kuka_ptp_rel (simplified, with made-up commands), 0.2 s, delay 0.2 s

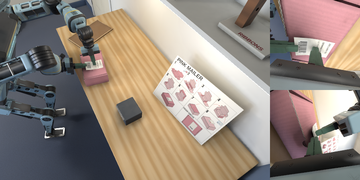R joints 138 -4 -140 121 -164 96 55, 519 -18 851, 97 10 -23, 22 4 97, 0. L joints 128 14 -104 77 -74 63 -25, 582 -10 854, 4 -30 -95, 99 10 1, 0. Torso joints 341. Base. Camera 712 -805 1694, 10 53 -84, 98 -19 0

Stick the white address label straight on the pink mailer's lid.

R: PTP_REL {A1 0.33, A2 0.22, A3 0.22, A4 0.35, A5 0.22, A6 -0.13, A7 -0.16}
R: GRIP(14.2)
L: PTP_REL {A1 -0.03, A2 -0.05, A3 0.01, A4 -0.11, A5 0.03, A6 0.02, A7 -0.06}
